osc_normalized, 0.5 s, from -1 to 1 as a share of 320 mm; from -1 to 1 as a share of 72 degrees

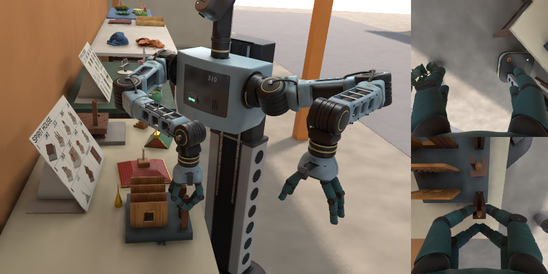R 361 163 868, 0 -1 -100, -77 63 0, 12, tips 19 -14 130, 19 14 131, -19 5 127, -19 -5 127. L 303 506 1006, 0 0 -100, 0 -100 0, 112, tips 19 66 131, 19 -66 131, -19 -66 131, -19 66 131. Base. Camera 1068 800 1500, -71 -58 -40, -65 75 6

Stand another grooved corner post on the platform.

[0.013, -0.004, 0.193, 0.001, 0.001, -0.014, 1.00, 0.000, 0.003, -0.004, 0.000, -0.007, -0.010, 0.000, -0.004, -0.003, 0.000, 0.003, -0.003, 0.000, 0.000, 0.000, 0.000, 0.000, 0.000, -1.00, 0.000, 0.000, 0.000, 0.000, 0.000, 0.000, 0.000, 0.000, 0.000, 0.000, 0.000, 0.000, 0.000, 0.000, 0.000]
